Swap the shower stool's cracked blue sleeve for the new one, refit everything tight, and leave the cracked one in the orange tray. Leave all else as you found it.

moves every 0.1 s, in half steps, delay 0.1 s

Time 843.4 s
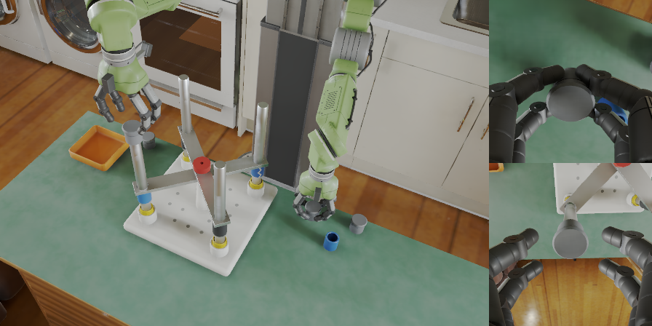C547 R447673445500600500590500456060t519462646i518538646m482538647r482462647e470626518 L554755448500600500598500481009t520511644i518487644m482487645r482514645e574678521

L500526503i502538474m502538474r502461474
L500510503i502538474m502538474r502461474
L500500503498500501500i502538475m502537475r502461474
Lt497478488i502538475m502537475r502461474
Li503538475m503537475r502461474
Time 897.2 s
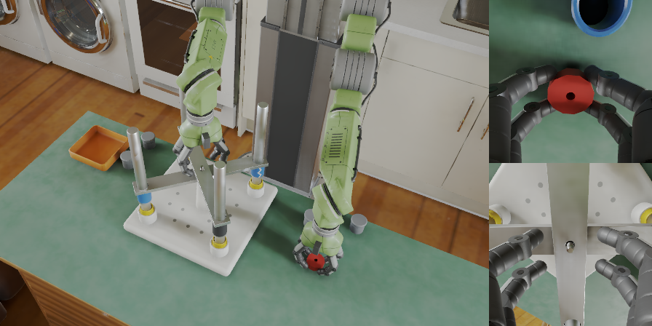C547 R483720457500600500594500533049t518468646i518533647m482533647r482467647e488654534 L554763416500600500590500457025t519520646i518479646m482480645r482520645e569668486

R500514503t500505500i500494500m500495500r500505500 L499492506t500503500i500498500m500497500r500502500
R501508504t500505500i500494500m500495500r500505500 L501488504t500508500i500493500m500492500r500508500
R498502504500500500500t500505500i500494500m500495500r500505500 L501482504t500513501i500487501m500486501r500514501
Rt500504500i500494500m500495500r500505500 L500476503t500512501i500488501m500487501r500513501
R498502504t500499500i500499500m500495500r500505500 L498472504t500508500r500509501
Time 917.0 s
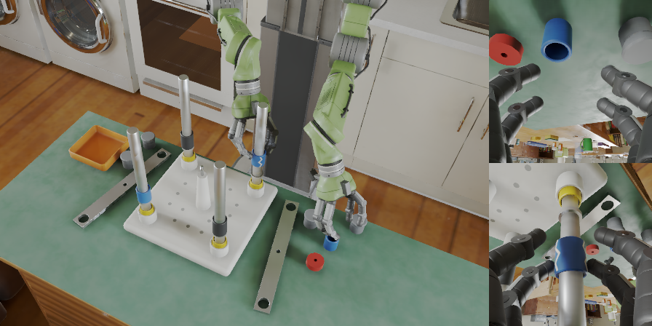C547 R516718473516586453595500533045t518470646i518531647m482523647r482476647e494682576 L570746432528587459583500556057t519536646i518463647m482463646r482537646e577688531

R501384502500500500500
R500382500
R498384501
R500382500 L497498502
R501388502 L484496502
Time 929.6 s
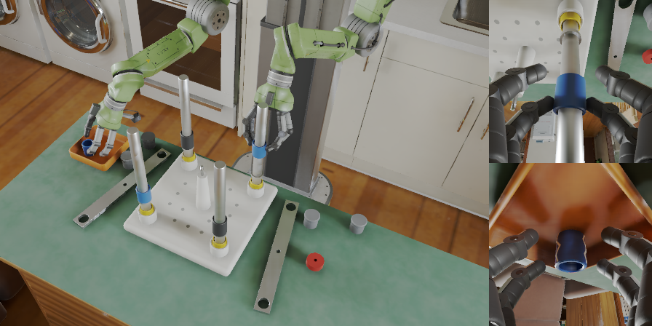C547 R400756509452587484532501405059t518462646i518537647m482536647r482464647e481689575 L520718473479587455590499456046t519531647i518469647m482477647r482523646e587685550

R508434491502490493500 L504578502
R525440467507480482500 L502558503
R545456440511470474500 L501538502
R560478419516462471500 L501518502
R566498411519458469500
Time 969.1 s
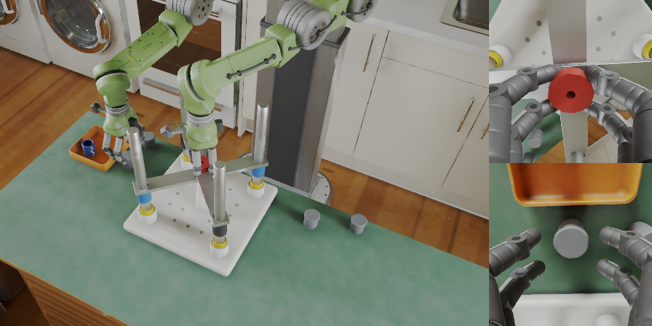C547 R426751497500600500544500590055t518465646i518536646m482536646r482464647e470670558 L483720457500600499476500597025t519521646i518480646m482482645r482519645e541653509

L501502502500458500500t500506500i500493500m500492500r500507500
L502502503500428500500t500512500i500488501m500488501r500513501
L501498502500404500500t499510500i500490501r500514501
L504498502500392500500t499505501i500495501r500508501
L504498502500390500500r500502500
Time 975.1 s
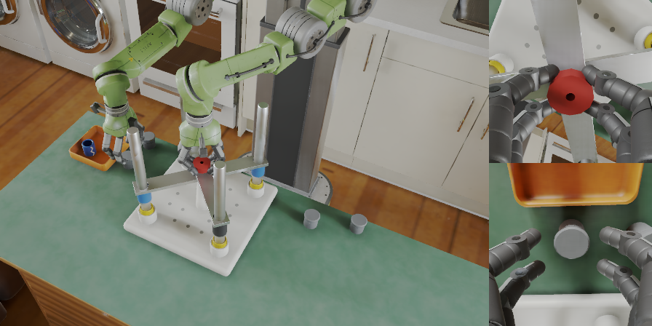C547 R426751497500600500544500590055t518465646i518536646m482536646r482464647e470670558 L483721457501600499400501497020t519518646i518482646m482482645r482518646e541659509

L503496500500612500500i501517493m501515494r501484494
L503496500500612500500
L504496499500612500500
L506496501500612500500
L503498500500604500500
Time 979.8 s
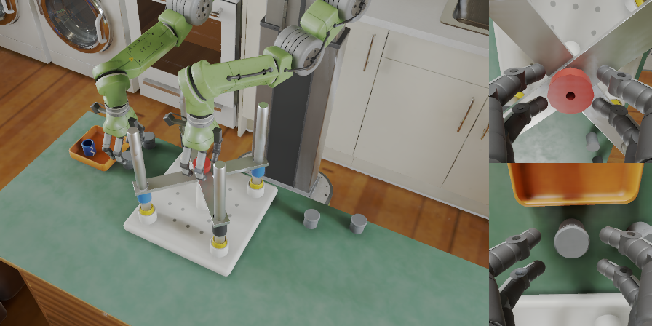C547 R426751497500600500544500590055t518465646i518536646m482536646r482464647e470670558 L483721457500600500535500594048t518532647i518468646m482468646r482532646e540671508

L503500500500500500500
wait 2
L502496503500502500500t500497500i500502500m500502500r500498500
L502496503500508500500t500492500i500508500m500507500r500492500
L502496503500520500500t500488500i500512500m500511500r500489500
L501498502500538500500t500489500i500512500m500511500r500489500
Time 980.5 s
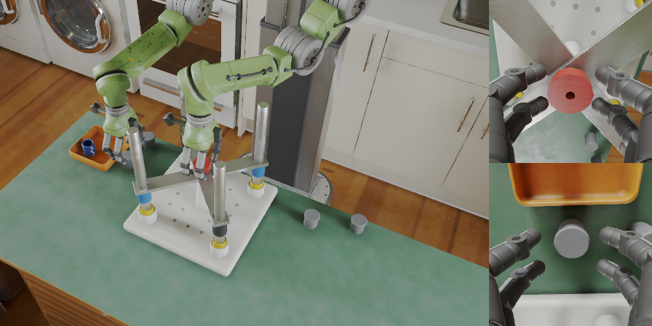C547 R426751497500600500544500590055t518465646i518536646m482536646r482464647e470670558 L483721457500600500537500593043t518529647i518470646m482470646r482530646e540670508

L501496502500568500500t500497499i500504499m500504499r500496499
L503496500500596500500t500493498i500510497m500510498r500490497
L504498502500608500500t500489496i500516494m500516495r500484494e500484500
L503498500500612500500t500487496i500518494m500518494r500482494
L504496502500612500500i500517494
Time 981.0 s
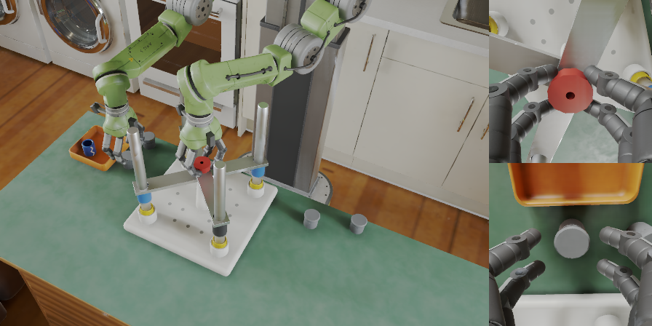C547 R426751497500600500544500590055t518465646i518536646m482536646r482464647e470670558 L483721457500600500585500552022t519519646i518481646m482481646r482519645e540669508

L504496502500612500500
L503498500500612500500
L503498500500612500500
L504496502500612500500
L504498502500612500500
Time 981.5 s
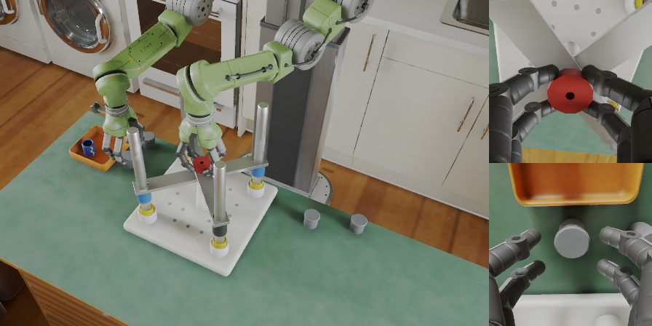C547 R426751497500600500544500590055t518465646i518536646m482536646r482464647e470670558 L483721457500600500591500458020t519518646i518481646m482481645r482518645e540666508

L504498502500612500500
L504496502500612500500
L504498502500614500500
L504498502500612500500
L504498502500612500500
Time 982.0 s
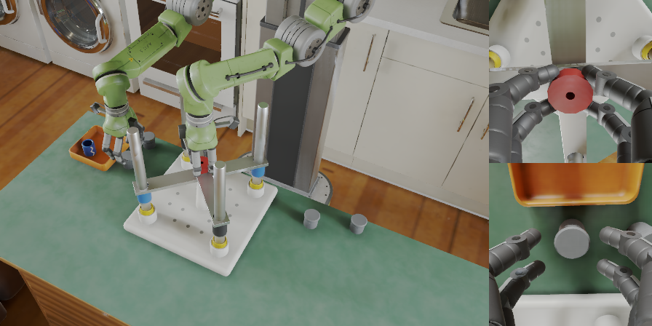C547 R426751497500600500544500590055t518465646i518536646m482536646r482464647e470670558 L483721457500600500504500400020t519518646i518481646m482481645r482518645e540663509

L504498502500612500500
L504498502501612502500
L504498502500614500500
L504498502500612500500
L504498502500612500500
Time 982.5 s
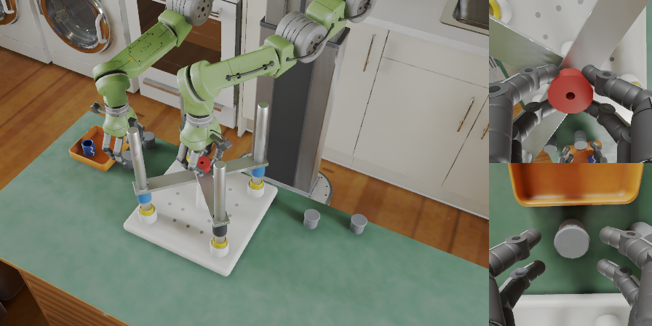C547 R426751497500600500544500590055t518465646i518536646m482536646r482464647e470670558 L483721457500600500419500442020t519518646i518482646m482481645r482518645e541660509

L504498502500612500500e498478497
L504498502500612500500
L504498502500612500500
L503498500500612500500
L503498500500614500500
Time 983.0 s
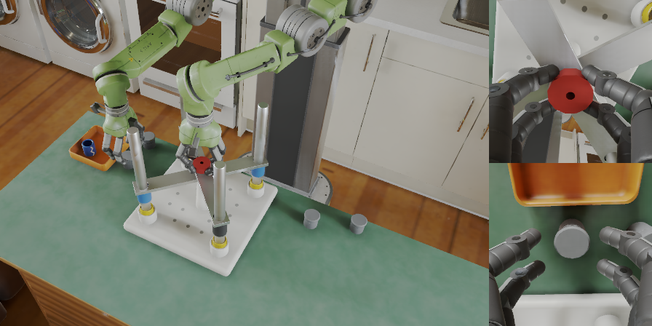C547 R426751497500600500544500590055t518465646i518536646m482536646r482464647e470670558 L483721457500600500404500527020t519518646i518482646m482482645r482518645e541657509

L504498502500612500500
L504498502500612500500
L503498500500606500500
L504498502500568500500
L504498502500528500500
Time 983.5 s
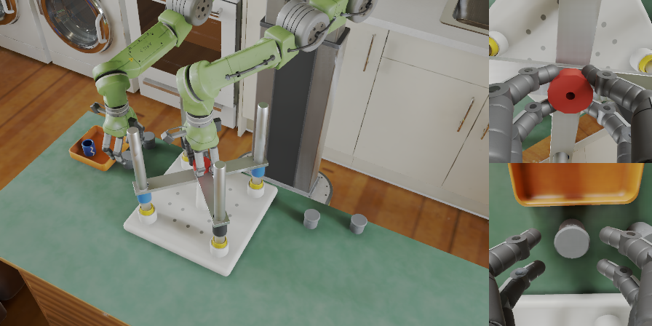C547 R426751497500600500544500590055t518465646i518536646m482536646r482464647e470670558 L483721457500600500468500595020t519518646i518482646m482482645r482518645e541653509

Lt499492497i501513495m501513495r501487495
Lt499493497i501511496m501511496r501488496
Li501511496m501511496r501488496
Li501511496m501511496r501488496
Lt500496499i501506498m501506498r501494498
L504498502498498501500t500500501i500501500m500501500r500499500
L503498500498496501500t500501500i500499500m500499500r500501500
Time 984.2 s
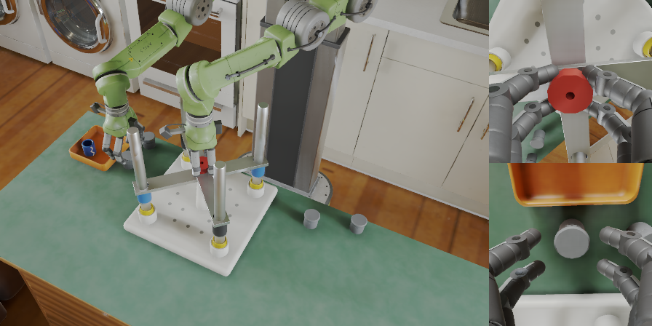C547 R426751497500600500544500590055t518465646i518536646m482536646r482464647e470670558 L483721457500600500480500598021t519518646i518481646m482481646r482519645e540653509

L503498500500494500500t500501500i500499500m500499500r500502500
L503498500500486500500t500502500i500498500m500498500r500502500
L503498500500472500500t500503500i500497500m500498500r500503500
L504498502500446500500t500510500i500490500m500491500r500510500
L503498500500418500500t499511500i500490501m500490501r500510501
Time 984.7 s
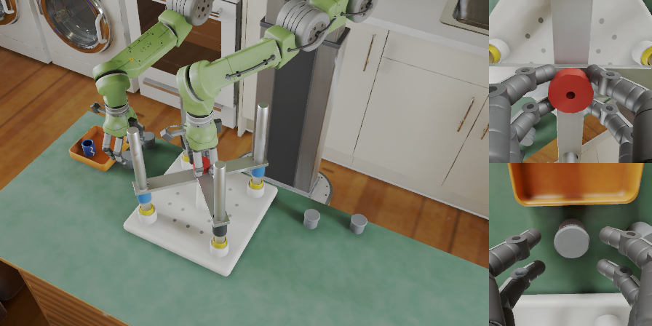C547 R426751497500600500544500590055t518465646i518536646m482536646r482464647e470670558 L483721457500600500465500594028t519522646i518478646m482478646r482522646e541653509

L504500502500398500500
L503498500498390501500i500496500
L502498503498388501500t500501500m500498500r500502500
L501498502498388501500
L501498502500388500500
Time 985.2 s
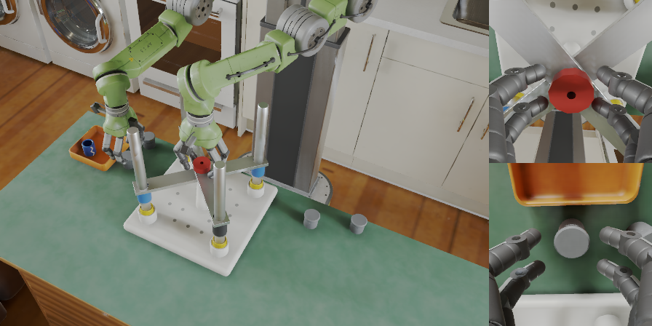C547 R426751497500600500544500590055t518465646i518536646m482536646r482464647e470670558 L483721457500600499404500529048t518532646i518469646m482468647r482531647e541657509

L503498500500388500500
L503498500500390500500
L504500502500390500500
L502498503500388500500e498504497
L501498502500388500500
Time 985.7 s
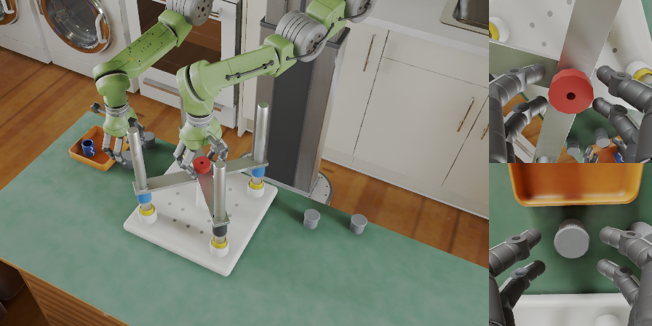C547 R426751497500600500544500590055t518465646i518536646m482536646r482464647e470670558 L483721457501600500423500437048t518532646i518468646m482468647r482532646e541661509

L501498502500388500500
L503498500500388500500
L503498500500388500500
L503498500500390500500
L504498502500388500500
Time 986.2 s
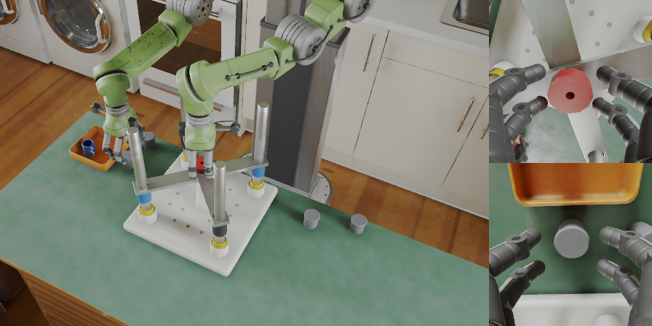C547 R426751497500600500544500590055t518465646i518536646m482536646r482464647e470670558 L483721457500600501511500401048t518532646i518468646m482468647r482532646e540663508

L503498500500388500500
L504500502500388500500
L503500500500388500500
L501498502500388500500
L501498502500390500500
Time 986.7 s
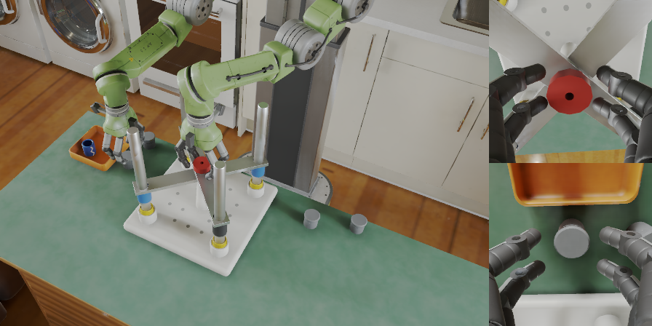C547 R426751497500600500544500590055t518465646i518536646m482536646r482464647e470670558 L483721457500600501589500454048t518532646i518468646m482468647r482532646e540666508

L504498502500390500500
L504498502500388500500
L503498500500388500500
L501500502500390500500
L501498502500388500500
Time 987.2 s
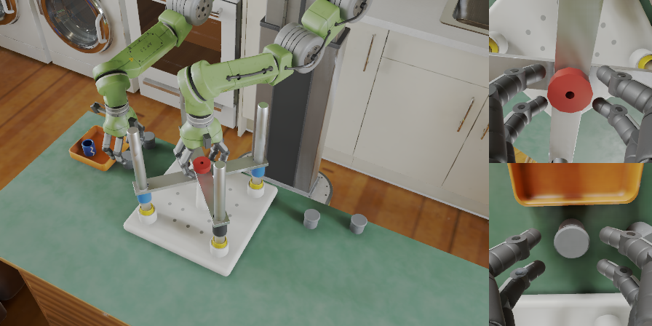C547 R426751497500600500544500590055t518465646i518536646m482536646r482464647e470670558 L483721457500600501587500549048t518532646i518468646m482468647r482532646e540669508

L504498502500388500500
L504498502500412500500
L504500502500456500500
hold
L503498500498498501500
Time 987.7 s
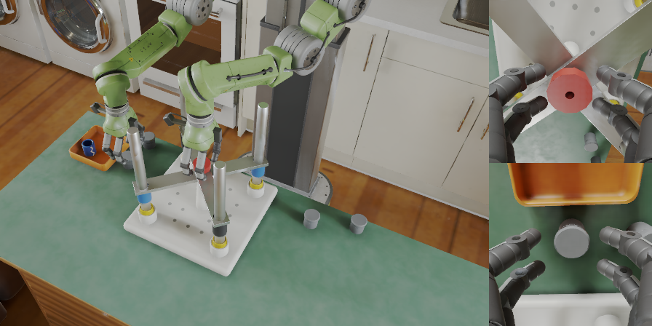C547 R426751497500600500544500590055t518465646i518536646m482536646r482464647e470670558 L483721457500600501535500593048t518532646i518468646m482468647r482532646e540670508

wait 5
L502498503
hold
hold
hold
L504498502500502497500t500495500i500505500m500506500r500495500
L503496500500508497500t500489500i500511500m500511500r500489500
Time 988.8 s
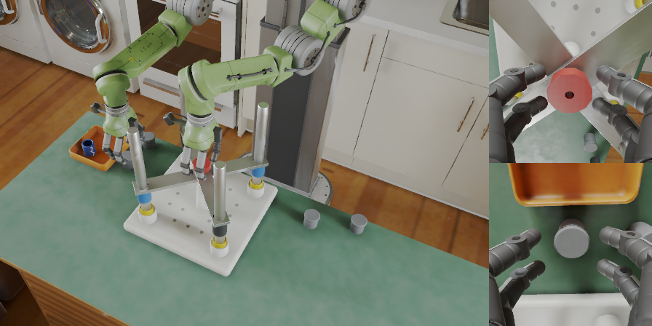C547 R426751497500600500544500590055t518465646i518536646m482536646r482464647e470670558 L483721457500600500535500593046t518531646i518469646m482469647r482531646e540670508

L501496502500520500500t500488500i500511500m500512500r500488500
L503496500500538500500t500499500i500502500m500503500r500497500
L504498502500568500500t500494498i500509497m500510497r500491497
L504498502500596500500t500497500i500504500m500503500r500497500
L502500503500610500500t500495499i500506499m500507498r500494499
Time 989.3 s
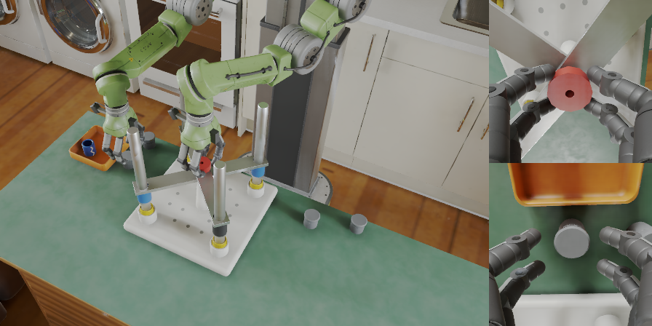C547 R426751497500600500544500590055t518465646i518536646m482536646r482464647e470670558 L483720457500600500567500574027t518522646i518478646m482480646r482520645e540670508

L502498503500614500500t500491498i500513496m500514496r500489497
L502500503500614500500t500487495i500520492m500520492r500482493
L502500503500614500500m500520492e500484500
L502498503500612500500
L504498505500614500500
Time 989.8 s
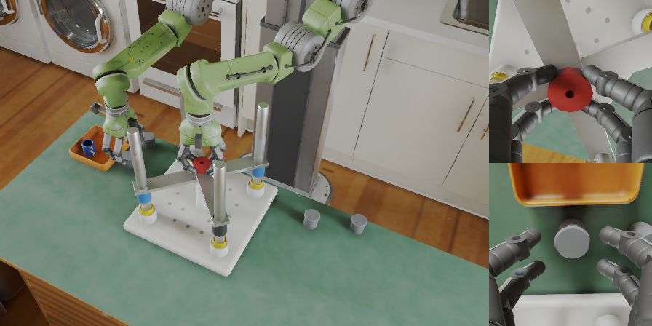C547 R426751497500600500544500590055t518465646i518536646m482536646r482464647e470670558 L483720457500600499597500475022t519519646i518481645m482481646r482518645e540667509

L505498504500614500500i500517494
L505498504500614500500
L505498504500612500500
L505498504500614500500
L505498504500614500500
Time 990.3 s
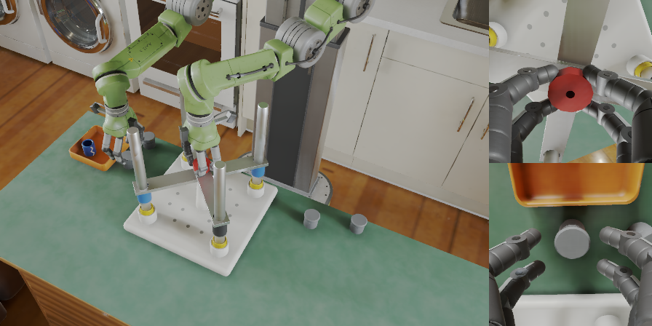C547 R426751497500600500544500590055t518465646i518536646m482536646r482464647e470670558 L482720457500600499540500408022t519519645i518481645m482482646r482518645e541665509

L505498504500608500500
L505498504500584500500
L506498501500556500500
L506498501500542500500
L506498501500538500500
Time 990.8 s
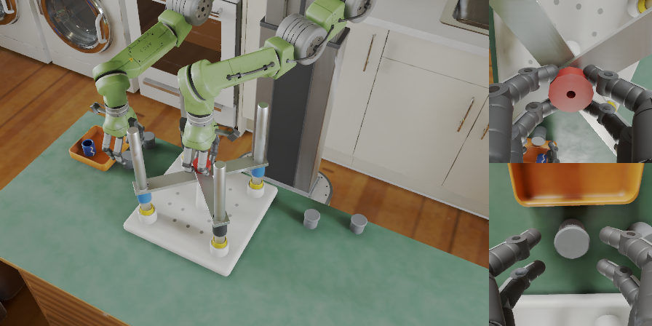C547 R426751497500600500544500590055t518465646i518536646m482536646r482464647e470670558 L482720457499600500467500405021t519519646i518481645m482482646r482519646e541663509

L506498501500538500500
L506498501500538500500
L506498501500538500500
L506498501500538500500m501517493
L506498501500538500500
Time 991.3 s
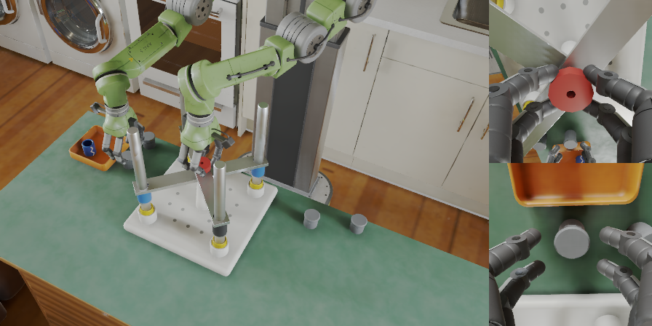C547 R426751497500600500544500590055t518465646i518536646m482536646r482464647e470670558 L483720457499600500437500422021t519519646i518481645m482482646r482519646e541662509

L506498501500538500500
L506498501500538500500
L506498501499538498500
L504498502499538498500
L504498502500538500500
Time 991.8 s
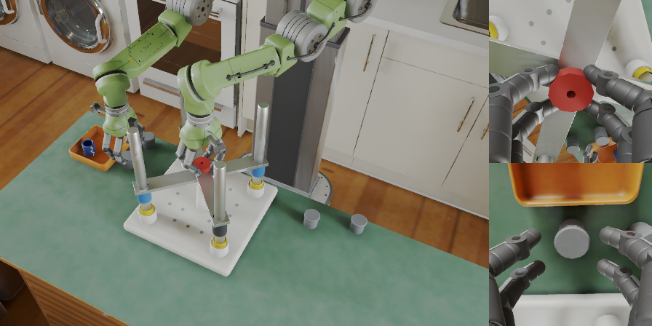C547 R426751497500600500544500590055t518465646i518536646m482536646r482464647e470670558 L483720457500600500415500448021t519519646i518481645m482482646r482519646e541661509

L506498501500538500500t499489496i501516494m501517493r501482493
L506498501500538500500t499491497i501514495m501515495r501484494
L504498502500538500500t499489496i501516494m501516494r501482493
L504498502500538500500i501516494m501516494r501482493
L504498502500538500500i501516494m501517493r501482493
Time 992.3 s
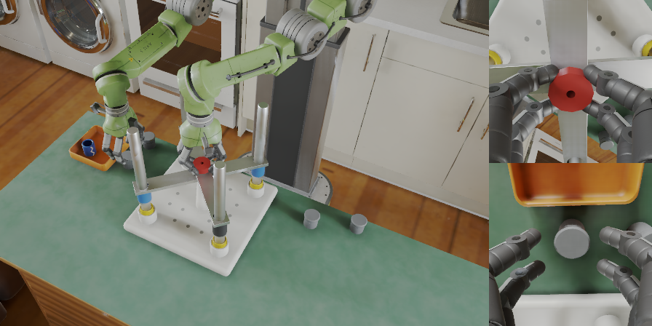C547 R426751497500600500544500590055t518465646i518536646m482536646r482464647e470670558 L483720457500600500402500479022t519519646i518481645m482482646r482518646e541660509

L504498502500538500500i501516494m501517494r501482493e498486497
L504498502500540500500i501516494m501516494r501482493
L504498502500540500500i501516494m501516494r501482493
L504498502500538500500i501516494m501516494r501482493
L504498502500538500500i501516494m501516494r501482493
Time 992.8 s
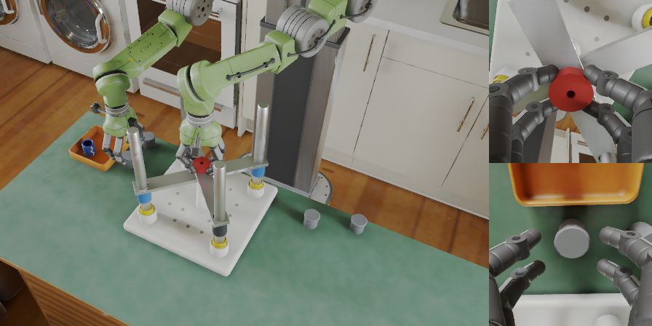C547 R426751497500600500544500590055t518465646i518536646m482536646r482464647e470670558 L483720457500600501401500517022t519519646i518481645m482482646r482518646e541657509

L504498502500538500500i501516494m501516494r501482493
L504498502500538500500i501516494m501516494r501482493
L504498502500538500500i501516494m501516493r501482492
L504498502500540500500i501516494m501516493r501482492
L504498502500540500500i501516494m501516494r501482493
